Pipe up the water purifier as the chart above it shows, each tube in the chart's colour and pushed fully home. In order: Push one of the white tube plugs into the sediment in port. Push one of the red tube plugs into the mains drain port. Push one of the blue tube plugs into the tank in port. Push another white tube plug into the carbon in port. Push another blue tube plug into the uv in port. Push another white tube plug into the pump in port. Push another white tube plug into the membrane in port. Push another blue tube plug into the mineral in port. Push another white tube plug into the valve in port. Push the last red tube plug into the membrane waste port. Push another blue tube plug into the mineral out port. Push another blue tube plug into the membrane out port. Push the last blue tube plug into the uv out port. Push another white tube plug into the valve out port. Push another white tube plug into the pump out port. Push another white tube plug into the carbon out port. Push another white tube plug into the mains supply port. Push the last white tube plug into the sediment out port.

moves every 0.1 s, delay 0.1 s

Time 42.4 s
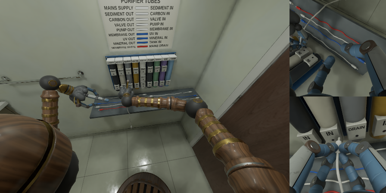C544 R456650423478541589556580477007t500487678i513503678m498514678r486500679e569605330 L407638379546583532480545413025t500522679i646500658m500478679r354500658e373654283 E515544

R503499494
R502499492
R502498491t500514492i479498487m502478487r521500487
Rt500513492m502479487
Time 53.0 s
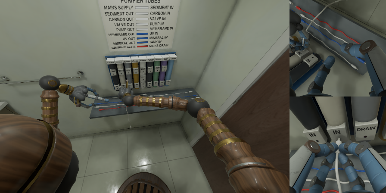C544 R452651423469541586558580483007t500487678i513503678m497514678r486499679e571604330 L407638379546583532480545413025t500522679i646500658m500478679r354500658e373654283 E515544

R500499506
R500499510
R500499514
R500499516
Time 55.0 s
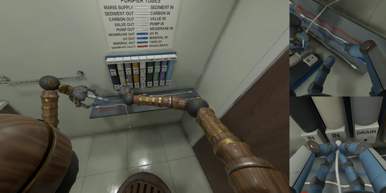C544 R452651426469541586558580483008t500487678i513503678m496514679r485499679e571604330 L407638378546583532480545413025t500522679i646500658m500478679r354500658e373654282 E515544

Rt500515491i478497486m503477485r524501485
Rt500516490i476497485m503475484r526501484
R501499498t500512492i482497488m503480487r520501487 L498504500499497500500e498499496
Rt500499497i498497495m503496494r504501494 L494512502498493499500e495499489
Rt500486500i513497500m503512499r489501499 L489524506495489501500e497500491
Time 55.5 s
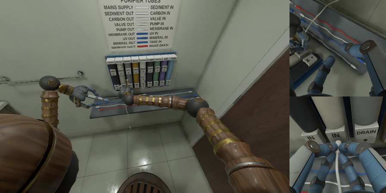C544 R452651426469541586558580483008t500487678i513503678m497514679r486499679e571604330 L406639379546583532482544412025t500522679i646500658m500478679r354500658e373654281 E515544

R501498498t500484501i516498501m503516501r485501501 L485534512490486504500e500500501
Rt500486502i517498503m502517503r484501503 L483540518485484510500e496492514
Rt500495501i508500502m501508502r492500502 L482543522481484516500e491483527
R501498499r498500500 L484541523480485519500e481470533
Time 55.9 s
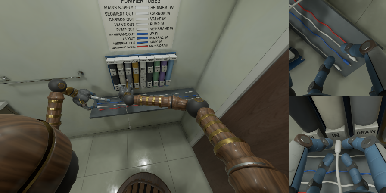C544 R452651426469541586558580483038t500471678i528500678m500528678r472500679e571604330 L399654384534590527498530405025t500522679i646500658m500478679r354500658e372652282 E515544

R501497497m500499500 L486537522481487519500e472456535
R503493495i499500500m500499500 L488528517486490516500e475455531
R505489492 L492517511491493511500e484466524
R509481487 L496508504495496506500e492480515
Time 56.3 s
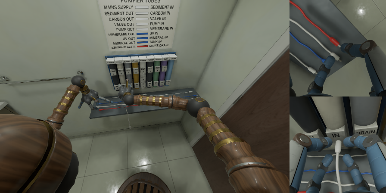C544 R452650424469541586558580483041t500470679i530500679m500530679r470500679e572603330 L392672393505600504513504401025t500522679i646500658m500478679r354500658e362636295 E515544

R512473483 Le497492507
R517465478 L501498499
R524460473500500501500
R535462472500501502500
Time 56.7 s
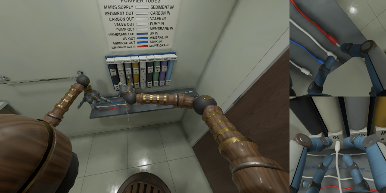C544 R458639417469541586558580483040t500470679i530500679m500530679r470500679e580598330 L390674394500600500517500401025t500522679i646500658m500478679r354500658e360631298 E515544

R544468472499502503500
R549473472500503504500
R552476473500503504500
R554477473500503504500
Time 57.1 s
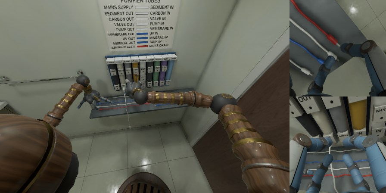C544 R475624405469539587554582482040t500470679i530500679m500530679r470500679e600593326 L390674394500600500516500401025t500522679i646500658m500478679r354500658e360631299 E515544

R554477473500503504500e549499475
R552478473500503504500
R549480475500503504500
R539484481500503503500
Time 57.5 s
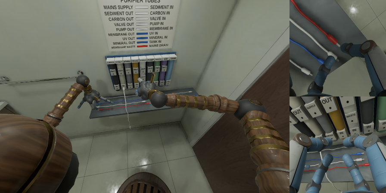C544 R498614393470537588548585480040t500470679i530500679m500530679r470500679e622592314 L390674395500600500516500401025t500522679i646500658m500478679r354500658e359631299 E515544

R526489487500502502500
R514493493
R506497497500501500500
hold
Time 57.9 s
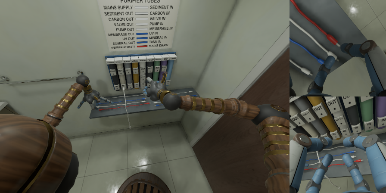C544 R510609387471536589545587479040t500470679i530500679m500530679r470500679e633591306 L390674395500600500516500401025t500522679i646500658m500478679r354500658e359631299 E515544

hold
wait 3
L501498498
hold
hold
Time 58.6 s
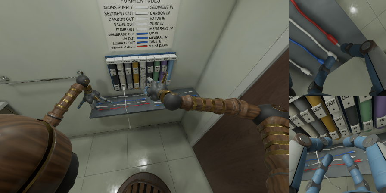C544 R511609387472536589545587478040t500470679i530500679m500530679r470500679e633591306 L390673394500600500516500401025t500522679i646500658m500478679r354500658e359631299 E515544

L503504499e500498502
L505510500e498496501
L506516500e496494500
L506519500e495492500
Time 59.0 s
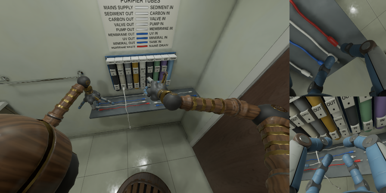C544 R511609387472536589545587478040t500470679i530500679m500530679r470500679e633591306 L391676395500600500516500401025t500522679i646500658m500478679r354500658e359631299 E515544

L504518499e494491500
L502514499e497496500
L501509499e501501500
L501505499t500496500m500503500
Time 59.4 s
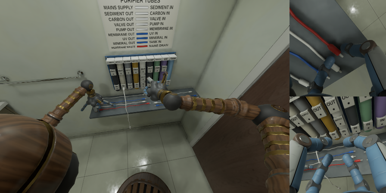C544 R511610387472536589545587478040t500470679i530500679m500530679r470500679e633591306 L392684395500600500516500401025t500522679i646500658m500478679r354500658e357628298 E515544

L501504499t500495500m500505500
Lt500495500m500505500
Lt500495500m500505500
Lt500496500m500504500
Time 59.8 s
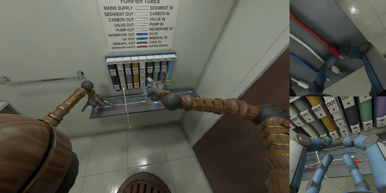C544 R511610387472536589545587479040t500470679i530500679m500530679r470500679e632591307 L392685395500600500516500401015t500517679i646500658m500482679r354500658e357628298 E515544

Lt500501500m499500500
Lt500494496i498500502m500510494r503500502
Lt500487491i494500505m500520487r507500506
L501502499t500482488i492500506m500526482r508500506
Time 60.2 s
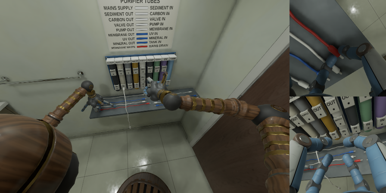C544 R511610387472536589545587478040t500470679i530500679m500530679r470500679e632591307 L392686395500600500516500401010t500515678i646500658m500485678r355500658e357628298 E515544

L500499499t500483489i492500506r508500506
L501494499t500484490i492500506m500525484r508500506
L501487499i492500506r508500505
L501482498i492500505r508500505
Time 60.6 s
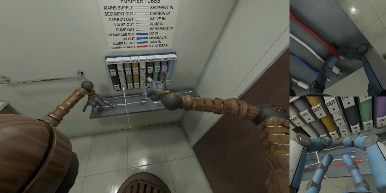C544 R511610387472536589545587478040t500470679i530500679m500530679r470500679e633591306 L393684395500600500516500401008t500513677i635500667m500486677r366500667e357628298 E515544

L501484498i492500505r508500505e495489504
L500490499i492500505r508500505e494487505
L500495499i491500505r509500505e496491504
Lr508500504
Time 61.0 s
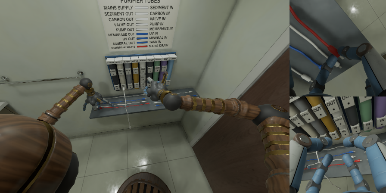C544 R511610387472536589545587479040t500470679i530500679m500530679r470500679e633591306 L393679395500600500516500401008t500513677i626500672m500486677r375500672e355624299 E515544

hold
Li496500502r504500502
L501497499
L502493498500501499500
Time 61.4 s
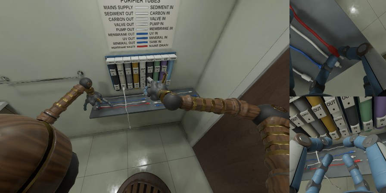C544 R511609387472536589545587478040t500470679i530500679m500530679r470500679e633591306 L393679395500600500516500401008t500513677i619500676m500486677r383500676e354623299 E515544

L504488496500502498500
L507479494500504496500e491482501
L509471493500507494500e487474501
L511461492500509492500e492482502
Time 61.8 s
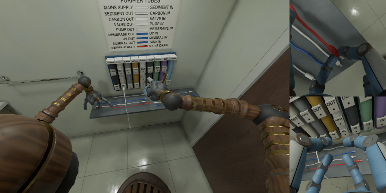C544 R511610387472536589545587478040t500470679i530500679m500530679r470500679e633591306 L394674394503600500513499401008t500513677i617500677m500486677r384500677e352620298 E515544

L514453490500510490500e498494503
L516446489501511489500e498494502
L517442488503512488500e496490501
L517439487506511486500e495491497
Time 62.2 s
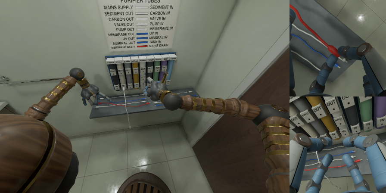C544 R511609387472536589545587478040t500470679i530500679m500530679r470500679e633591306 L401654390517599499498500400008t500513677i617500677m500486677r384500677e349614298 E515544

L516439487509509484500e495496492
L515440487512508483500e497502489
L515440487515507482500e499508487
L514439487518505481500e501515484
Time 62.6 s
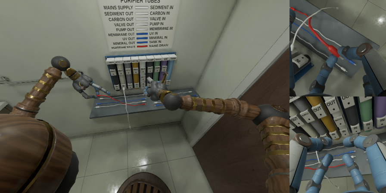C544 R511610387472536589545587479040t500470679i530500679m500530679r470500679e633591306 L408627385538592508484516402008t500513677i617500677m500486677r384500677e347612294 E515544

L514440487519503480500e504521483
L515442488520502480500e507525485
L517446489521502479500e512530488
L521456490521499479500e519541487
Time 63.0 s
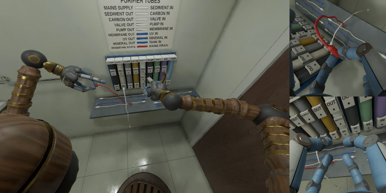C544 R511610387472536589545587479040t500470679i530500679m500530679r470500679e633591306 L415600381563572529488546412008t500513677i617500677m500486677r384500677e347619287 E515544

L526468492520496479500e529551487
L529482495518495480500e537556488
L530494497516494482500e544558488
L529499498513493484500e549556488
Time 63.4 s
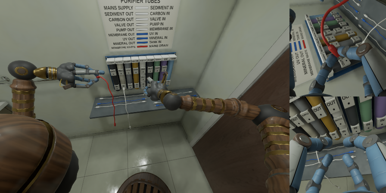C544 R511610387472536589545587478040t500470679i530500679m500530679r470500679e633591306 L426585378578539549509571430008t500513677i617500677m502486677r384500677e358639281 E515544

L526503499510493487500e550549489
L524507499508494489500e550543489
L522509499508494490500t500483490i499500500m497524484e553540489
L522509499507494491500
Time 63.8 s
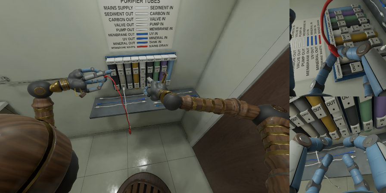C544 R511610387472536589545587478040t500470679i530500679m500530679r470500679e633591306 L438586379577514562531577444008t500513677i617500677m502486677r384500677e379661275 E515544

L521509500507494491500
R500498497500500501500 L520510500507495492500
R499497495 L519510500507496493500
R499496495500499501500 L517510501507497493500
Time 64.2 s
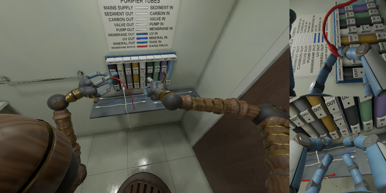C544 R510609387472536589544587478040t500470679i530500679m500530679r470500679e632591306 L446590380572496569546577456008t500513677i616500677m502486677r384500677e407676270 E515544

R498497495500499502500 L517510501506497493500
R499497495 L517510501506497494500
R498495492499500503500 L518512501508497494500m496524484
R495492488499499505500 L519515503512499494500e568500487
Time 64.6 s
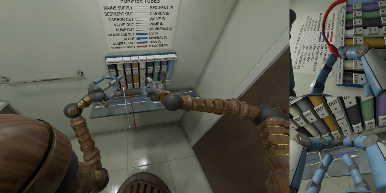C544 R509608385470536588543588479040t500470679i530500679m500530679r470500679e632591306 L453594381567481571556576467008t500513677i616500677m502486677r384500677e438682266 E515544

R494490485499499506500 L519518504514500494500e550497483
R492488483499499506500 L518520505514501494500e532497484
R488487479498498508500 L516523507517504496500e511498493
R485486476498498510500 L513526510522507498500e489501504
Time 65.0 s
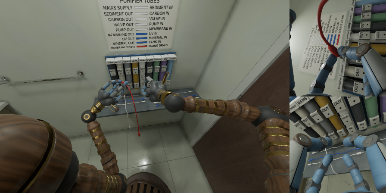C544 R506604380466535587535591477040t500470679i530500679m500530679r470500679e632593306 L462601383564461566564575483008t500513677i616500677m501486677r384500677e462681259 E515544

R483489481498498511500 L510525510523508500500
R480496488498498510500 L506523509521508501500
R479502494499498509500 L505520508519508502500
R476510501499498509500e485531500 L504518508517507502500
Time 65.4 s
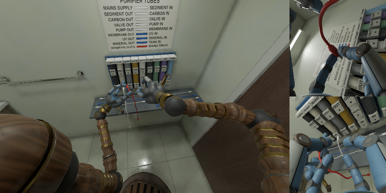C544 R499600372458532585521594475040t500470679i530500679m500530679r470500679e629600307 L467612386570441541564577501008t500513677i616500677m501486677r384500677e451683263 E515544

R475516507499498509500 L503515506515506502500
R477517509499498508500 L503510504511504502500
R481515507499499506500 L503505502506502501500
R488510504499499504500 L502502499502501501500t501483489m496524484
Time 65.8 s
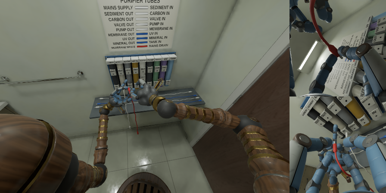C544 R488606374452528583509596473040t500470679i530500679m500530679r470500679e622613307 L469619389574436520563577513008t500513677i616500677m501486677r384500677e429681272 E515544

R494505502500499503500
hold
R500500499 L501499499500500500500
hold
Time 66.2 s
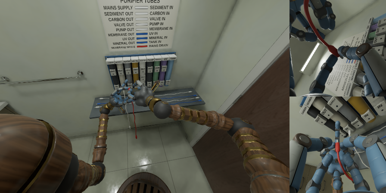C544 R484609376450526583505596473040t500470679i530500679m500530679r470500679e619617307 L469620389574436518563577514008t500513677i616500677m500486677r384500677e427681273 E515544

hold
hold
hold
hold
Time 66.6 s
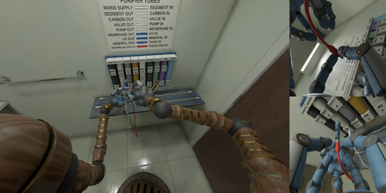C544 R484609376450526583505596473040t500470679i530500679m500530679r470500679e619617307 L469620389574436518563577514008t500513677i616500677m500486677r384500677e427680273 E515544

hold
hold
Lt501482489m497523485
L501498498501500500500
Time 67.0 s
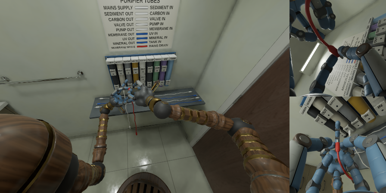C544 R484609376450526583505596473040t500470679i530500679m500530679r470500679e619617307 L469620389574436518563577514008t500513677i616500677m500486677r384500677e427680273 E515544

hold
hold
hold
hold
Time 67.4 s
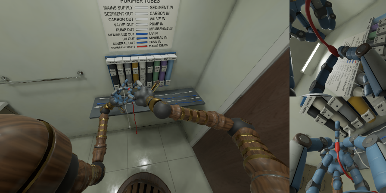C544 R484609376450526583505596473040t500470679i530500679m500530679r470500679e619617307 L469619389574436518563576515007t500513678i616500677m500486677r384500677e427680273 E515544

hold
hold
hold
hold
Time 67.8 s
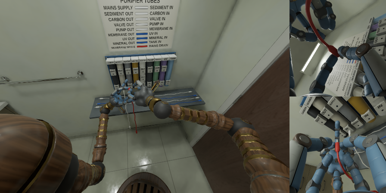C544 R484609376450526583505596473040t500470679i530500679m500530679r470500679e619617307 L469619389574436518563576515007t500513678i616500677m500486677r384500677e427680273 E515544

hold
hold
hold
hold
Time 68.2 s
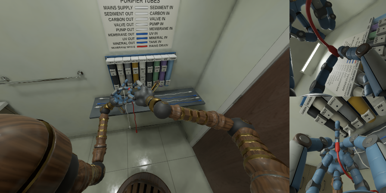C544 R484609376450526583505596473040t500470679i530500679m500530679r470500679e619617307 L469619389574436518563576515007t500513678i616500677m500486677r384500677e427680273 E515544

hold
hold
hold
hold
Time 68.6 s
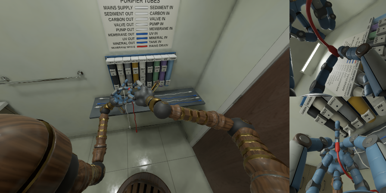C544 R484609376450526583505596473040t500470679i530500679m500530679r470500679e619617307 L469619389574436518563576515007t500513678i616500677m500486677r384500677e427680273 E515544

hold
Lt501482488m498523485
hold
hold
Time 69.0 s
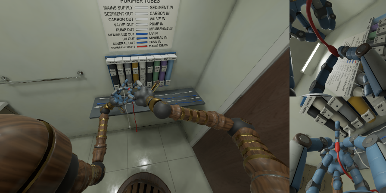C544 R484609376450526583505596473040t500470679i530500679m500530679r470500679e619617307 L469619389574436518563576515007t500513678i616500677m500486677r384500677e427680273 E515544

hold
hold
R500499499
R495503501501501501500
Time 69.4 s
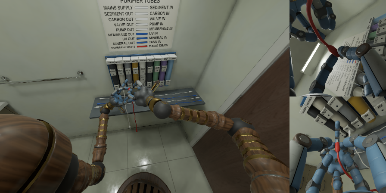C544 R484609376450526583505596473040t500470679i530500679m500530679r470500679e619617307 L469619389574436518563576515007t500513677i616500677m500486677r384500677e427680273 E515544

R490507503502502501500t500503500i496500500m500497500r502500500
R486510504503502500500t500502499i496500499m500497499r502500499 L500500499
R484512506503502500500t500505498i492500496m500492497r508500497
R484512506502501501500t500501500i499500500m500499500r500500501
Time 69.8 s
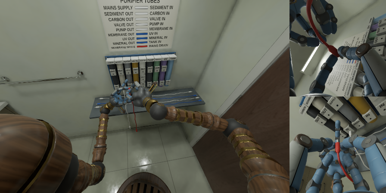C544 R480612378452524584504597475036t500472679i527500679m500528679r472500678e614621308 L469620389574436518563577515007t500513677i616500677m500486677r384500677e427680273 E515544

R487510506t500503500i496500499m500496499r503500499
R491507504t500505498i491500497m500492497r507500497
R494504502t500503501i499500501m500498501r503500501
R497502500t500502501i499500502m500499502
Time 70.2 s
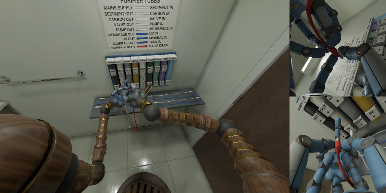C544 R474617382452522585504597476026t500476677i521500677m500522677r477500677e608624309 L469620389574436518563576515007t500513677i616500677m500486677r384500677e427680273 E515544

Rt500502501i500500502m500500502r500500502
Rt500504501i497500501m500497501r504500501
Rt500504500i495500500m500495500r505500500
Rt500505500i495500500m500495500r505500500
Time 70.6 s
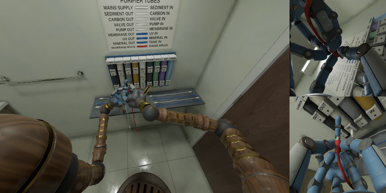C544 R473618382452522585503597476022t500480679i520500679m500521679r479500679e607625310 L469620389574436518563576515007t500513677i616500677m500486677r384500677e427680273 E515544

Rt500505500i494500500m500495500r506500500
Rt500505500i499500500m500495500r506500500
Rt500500499m500494500r506500500
Rt500503498i494500497m500495497r505500497
